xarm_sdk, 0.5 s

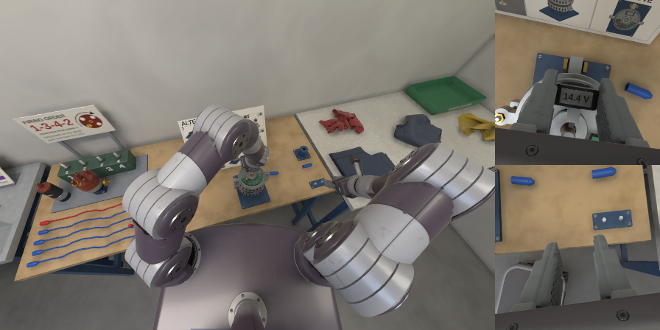R 342 -337 225, 52 19 -83, 35 -94 0, 33. L 458 -9 177, 42 13 -90, 27 -96 -1, 41. Base. Head 0 58. Camera 11 -2 879, 53 0 -85, 0 -100 0
right.set_servo_cartesian([341.6, -337.2, 224.7, 180.0, -34.0, 20.2])
right.set_gripper_position(303)
left.set_servo_cartesian([458.4, -8.6, 177.0, -179.3, -26.3, 15.4])
left.set_gripper_position(368)
base.move(0.0, 0.0, 0.0)
head.move(0.0, 57.9)

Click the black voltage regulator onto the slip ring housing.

right.set_servo_cartesian([341.2, -337.0, 224.9, 179.9, -34.0, 20.3])
left.set_servo_cartesian([455.4, -9.2, 165.3, -179.4, -26.4, 15.4])
left.set_gripper_position(278)
base.move(0.1, -0.1, 0.0)
